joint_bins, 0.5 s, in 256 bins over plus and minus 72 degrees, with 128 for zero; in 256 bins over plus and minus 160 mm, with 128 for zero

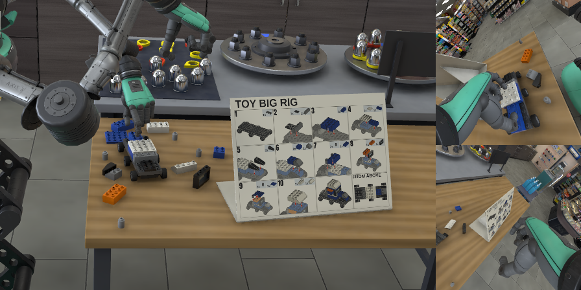R joints 79 39 -42 108 63 -101 35, 500 -131 416, 0 0 -100, 96 29 0, 36, tips 15 12 112, 15 82 114, 6 43 74, -10 40 66, -21 39 59. L joints 85 71 -108 114 104 -33 -44, 398 177 90, 2 -4 -100, -32 95 -4, 39, tips 15 -10 115, 15 -84 117, 6 -43 74, -10 -40 66, -21 -39 60. Torso joints 302. Base. Camera 344 -1588 969, 14 88 -46, 99 -12 8

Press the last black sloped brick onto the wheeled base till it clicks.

128 128 128 128 128 128 128 98 128 128 128 128 128 128 128 128 128 128 128 128 128 128 128 131 125 123 146 91 131 173 103 128 128 128 128 128 128 128 128 128 128 128 128 128 128 128 128 128 128 128
